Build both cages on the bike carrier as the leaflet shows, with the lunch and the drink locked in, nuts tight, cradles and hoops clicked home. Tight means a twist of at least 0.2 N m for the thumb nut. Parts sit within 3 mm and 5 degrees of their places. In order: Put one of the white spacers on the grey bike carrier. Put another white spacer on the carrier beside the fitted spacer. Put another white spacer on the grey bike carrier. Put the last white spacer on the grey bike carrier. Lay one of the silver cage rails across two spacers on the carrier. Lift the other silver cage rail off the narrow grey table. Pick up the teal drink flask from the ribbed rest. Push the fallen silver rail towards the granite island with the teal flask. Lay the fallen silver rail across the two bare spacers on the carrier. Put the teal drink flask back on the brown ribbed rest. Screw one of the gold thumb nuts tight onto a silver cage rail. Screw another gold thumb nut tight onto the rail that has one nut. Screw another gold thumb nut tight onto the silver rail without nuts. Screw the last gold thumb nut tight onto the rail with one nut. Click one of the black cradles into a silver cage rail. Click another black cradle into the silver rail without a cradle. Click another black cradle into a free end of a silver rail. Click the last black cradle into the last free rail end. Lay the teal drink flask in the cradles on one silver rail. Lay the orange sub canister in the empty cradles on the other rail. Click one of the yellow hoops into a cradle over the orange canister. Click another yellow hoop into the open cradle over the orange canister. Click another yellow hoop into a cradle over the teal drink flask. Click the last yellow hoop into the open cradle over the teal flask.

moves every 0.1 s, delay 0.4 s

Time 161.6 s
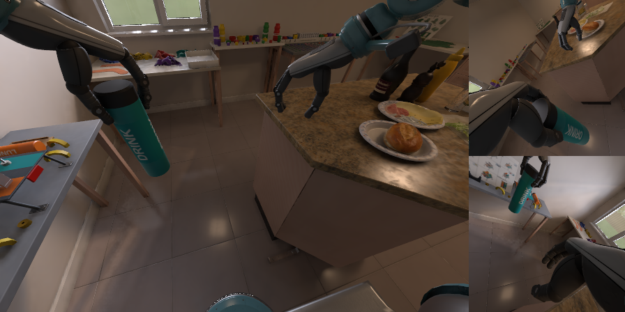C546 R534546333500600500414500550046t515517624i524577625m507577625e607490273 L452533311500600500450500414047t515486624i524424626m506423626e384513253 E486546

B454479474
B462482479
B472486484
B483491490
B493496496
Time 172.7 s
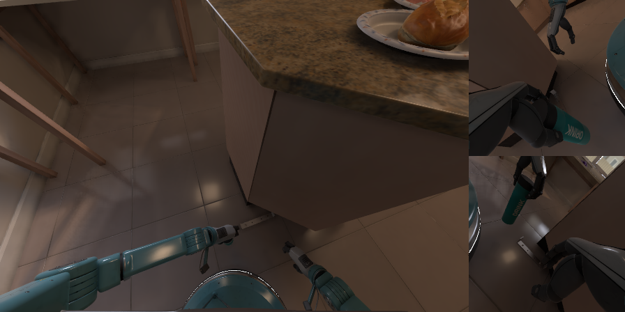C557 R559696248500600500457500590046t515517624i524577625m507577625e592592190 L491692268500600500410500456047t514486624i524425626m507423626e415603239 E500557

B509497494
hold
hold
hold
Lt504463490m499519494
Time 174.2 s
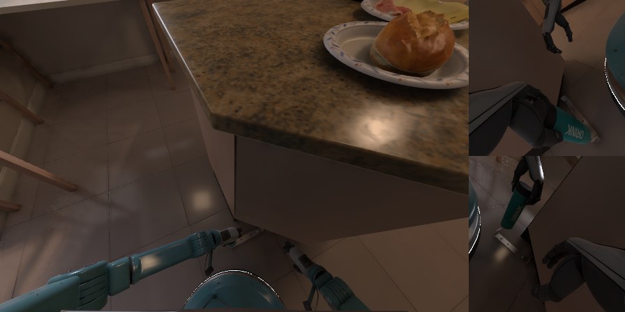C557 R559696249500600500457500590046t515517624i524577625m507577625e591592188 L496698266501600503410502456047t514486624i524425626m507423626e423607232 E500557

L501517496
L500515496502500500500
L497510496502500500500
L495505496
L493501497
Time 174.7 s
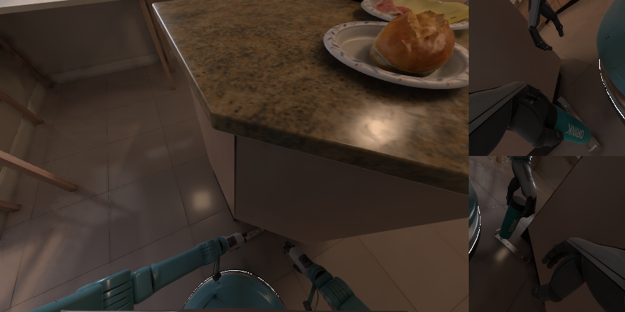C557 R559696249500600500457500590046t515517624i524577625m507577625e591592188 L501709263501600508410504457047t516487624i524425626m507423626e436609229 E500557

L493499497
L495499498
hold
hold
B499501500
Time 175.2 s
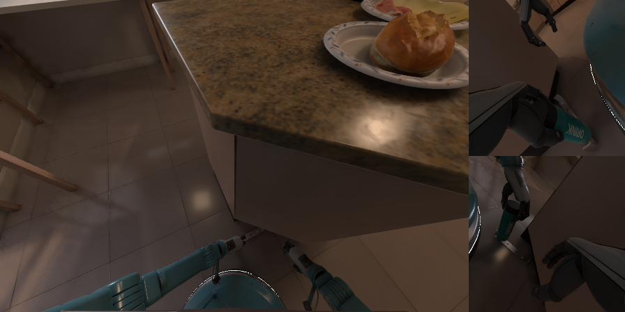C557 R559696249500600500457500590046t515517624i524577625m507577625e591592188 L498713261501599510410505457047t516487624i524425626m507423626e438609227 E500557

B496508500
B490521500
B484535500
L499499499 B479544500
B478547500
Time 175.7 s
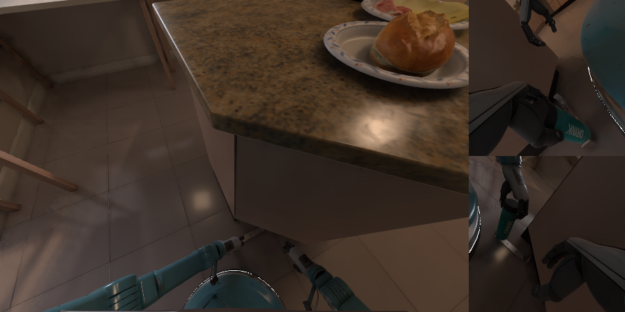C557 R559697248500600500457500590046t515517624i524577625m507577625e591592188 L497713261501599510410505457048t516487624i524425626m507423626e437609226 E500557

B479544500
B483536500
Lt502462490 B489523500
hold
hold
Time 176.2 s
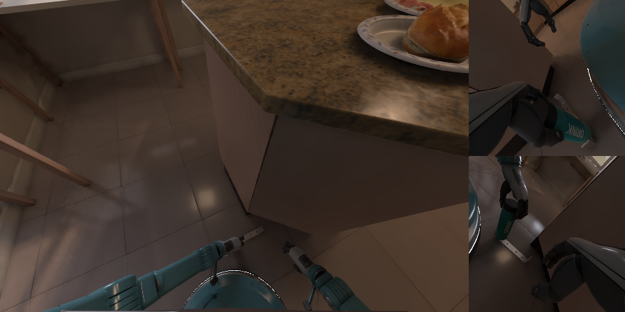C557 R559696249500600500457500590046t515517624i524577625m507577625e591592188 L498713261501599510410505457048t516487624i524425626m507423626e437609227 E500557

hold
hold
hold
L501498500
L503494502500501502500
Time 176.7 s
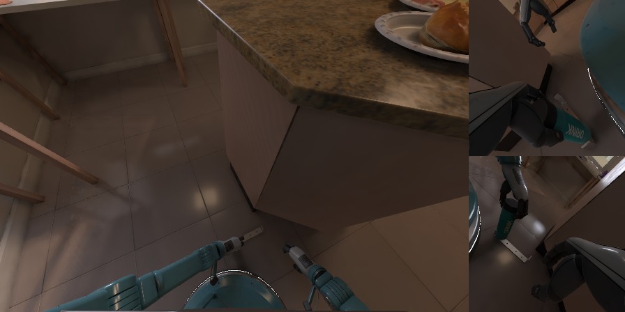C557 R559696249500600500457500590046t515517624i524577625m507577625e591592188 L498713261501599510410505457048t516487624i524425626m507423626e437609226 E500557

L505489505499501504500
L506484508497501504500
L506482508496500504500
L505484508494500506500
L505489507492500508500
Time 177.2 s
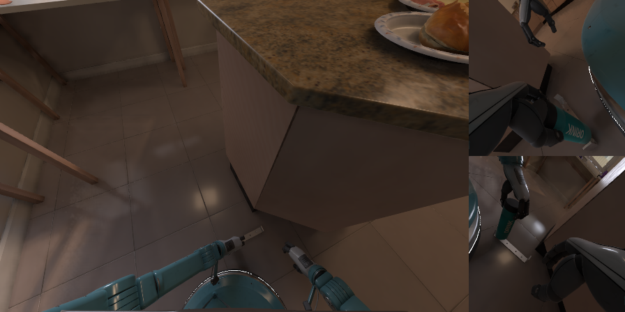C557 R559696249500600500457500590046t515517624i524577625m507577625e591592188 L499711262498600509409502458048t516487624i524425626m507423626e436609227 E500557

L503497507492500511500
L501503505492499511500
L500506503494499508500
L499508501497500504500
L499505501
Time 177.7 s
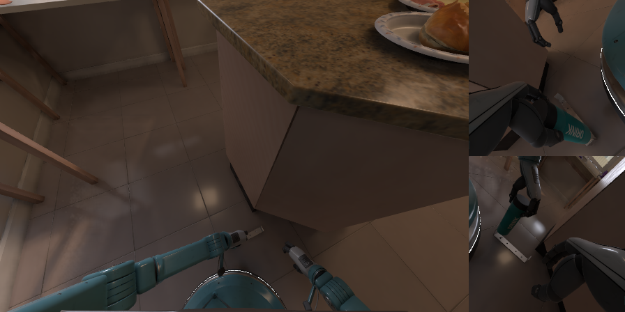C557 R559696249500600500457500590046t515517624i524577625m507577625e591592188 L501705265485599498410485459048t516487624i524425626m507423626e435608236 E500557

hold
hold
hold
L500501500
L499502500499500501500
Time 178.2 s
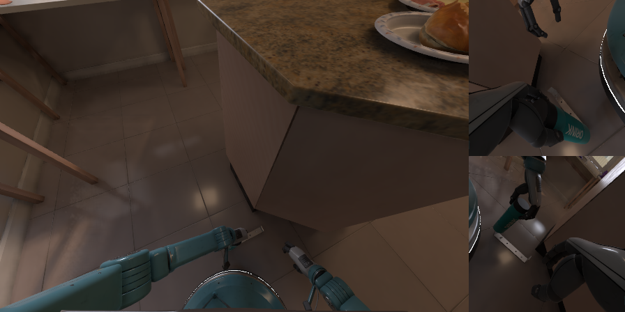C557 R559696249500600500457500590046t515517624i524577625m507577625e591592188 L500708266478597492412476459048t516487624i524425626m507423626e440607240 E500557

L499502500
L500502500
L500502500
L499503500
L500499500
hold
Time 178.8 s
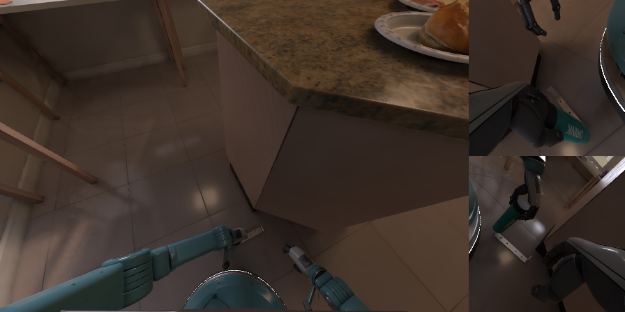C557 R559696249500600500457500590046t515517624i524577625m507577625e591592188 L500709266477597491412476459047t515487624i524425626m507423626e441607240 E500557

L499499500
hold
hold
hold
hold
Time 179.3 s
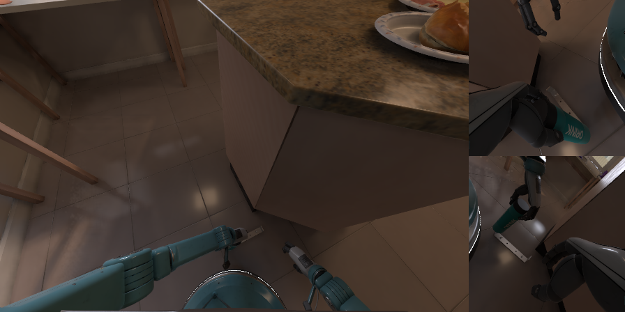C557 R559696249500600500457500590046t515517624i524577625m507577625e591592188 L500709266477597491412475459047t515487624i524425626m507423626e441607240 E500557

hold
L500500499499500499500
hold
L499500500500500500500
hold
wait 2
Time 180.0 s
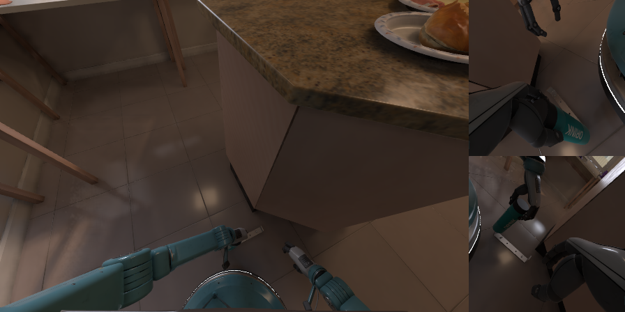C557 R559696249500600500457500590046t515517624i524577625m507577625e591592188 L500709266478597490412476460047t515487624i524425626m507423626e441607240 E500557

L499501500
L499502500499500500500
L499503500
hold
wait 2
L496502498500500500500
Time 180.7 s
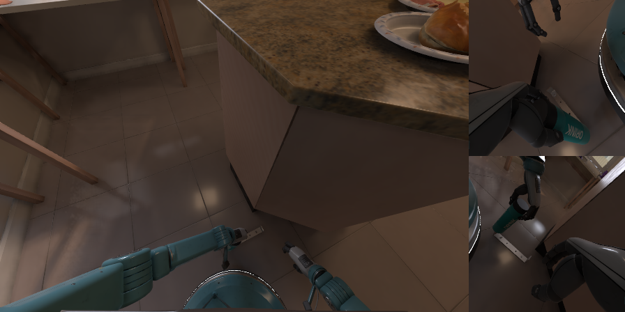C557 R559696249500600500457500590046t515517624i524577625m507577625e591592188 L500709266478597490412476460047t515487624i524425626m507423626e441607241 E500557

L494501498500500499500
L493501497501500499500
L493501497501500499500
L493502497t504462490i498519496
L493502497500500499500
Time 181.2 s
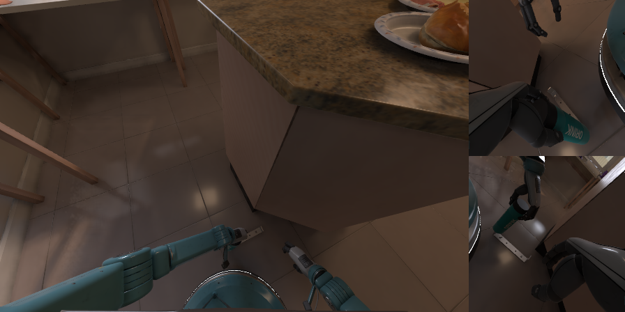C557 R559696249500600500457500590046t515517624i524577625m507577625e591592188 L499709266479597490411477460047t515487624i524425626m507423626e440607240 E500557

L493502497500500499500
L493502496500500499500
L493502496
L492502496501500500500
L492503497501500499500
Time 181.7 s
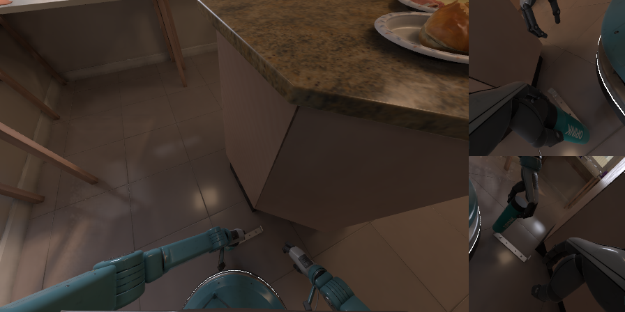C557 R559696249500600500457500590046t515517624i524577625m507577625e591592188 L497709265482598492411481459047t515487624i525425626m507423625e436607239 E500557

L493503497
hold
hold
hold
L494503497500500499500
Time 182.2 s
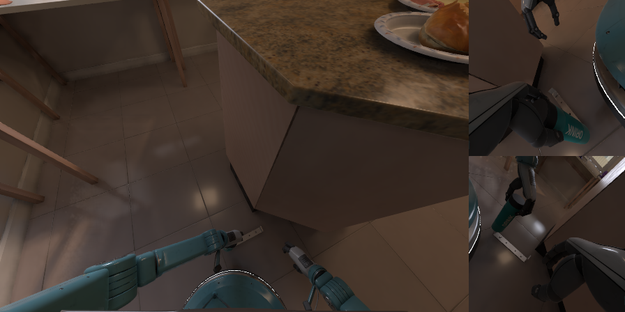C557 R559696249500600500457500590046t515517624i524577625m507577625e591592188 L495708264485599493410484459047t516487624i525425626m507423625e432607237 E500557

L491503496501500497500
L490503496501500497500
L490504496501500497500
L491504496501500497500
L490504496501500498500
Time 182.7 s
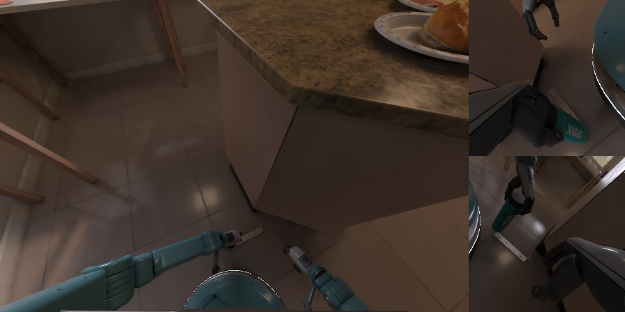C557 R559696249500600500457500590046t515517624i524577625m507577625e591592188 L494708263488599494410487459047t516487624i525425626m507423625e430607236 E500557

L490505495502500498500
L490505495502500497500
L490506495501500497500
L490506496501500497500
L490506496501500498500
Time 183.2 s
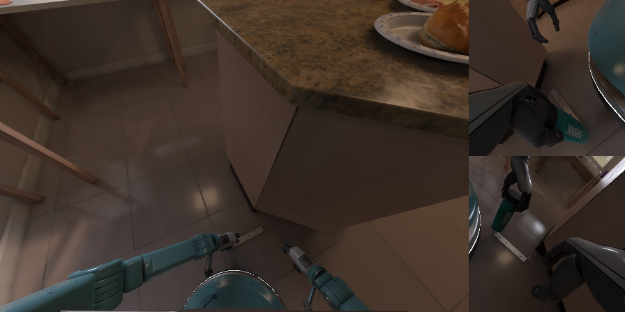C557 R559696249500600500457500590046t515517624i524577625m507577625e591592188 L491708262495600498409495458047t516487624i525425626m507424625e425607234 E500557

L490506496501500498500
Lt505462490m499518494
L495506497
hold
hold
